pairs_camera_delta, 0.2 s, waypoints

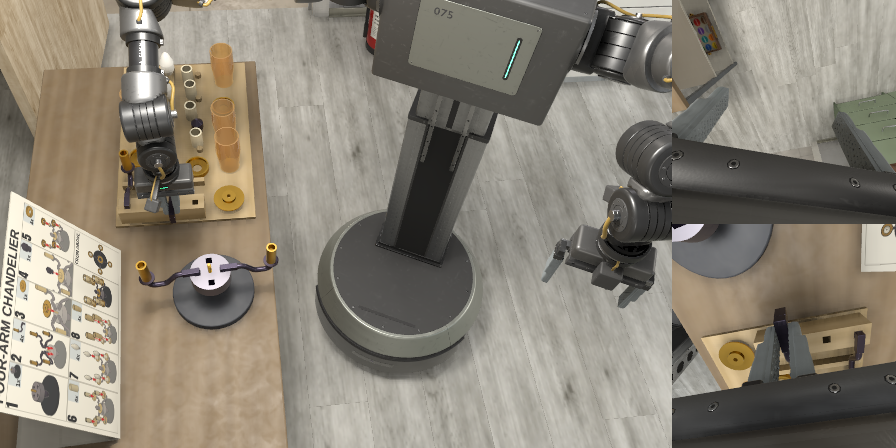R -349 -35 1446, -7 53 85, -99 10 -14, 11. L 387 97 1061, -6 53 85, 94 32 -13, 110. Base. Camera 1369, 6 -53 -85

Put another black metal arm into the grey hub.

R: position x=+35 y=+25 z=-30 rotation rx=+0.1 ry=-0.5 rz=-0.9 grip=-11 | L: position x=+0 y=-1 z=+0 | base forward=+0 left=+0 turn_left=+0.0
